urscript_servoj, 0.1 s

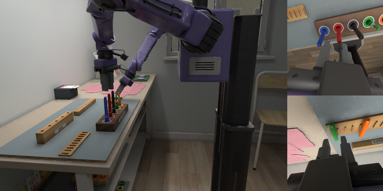R joints 130 58 12 125 -139 -41 -71, 487 -317 861, 57 0 -82, 1 100 1, 26. L joints 119 29 61 112 -48 -81 74, 428 71 984, 0 0 -100, -39 -92 0, 24. Torso joints 776. Base. Camera 158 915 1183, 13 -96 -26, -99 -13 -3
servoj([2.2751, 1.0167, 0.2129, 2.1735, -2.4306, -0.7192, -1.2461]) # right
rq_move(185) # right
servoj([2.0685, 0.5088, 1.0635, 1.9619, -0.8409, -1.4133, 1.2838]) # left
rq_move(189) # left
set_torso([0.776])
set_base([0.000, 0.000, 0.0000])

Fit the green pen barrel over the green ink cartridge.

servoj([2.2354, 1.0172, 0.2347, 2.1604, -2.4534, -0.7229, -1.2287]) # right
set_base([0.000, 0.000, -0.0002])
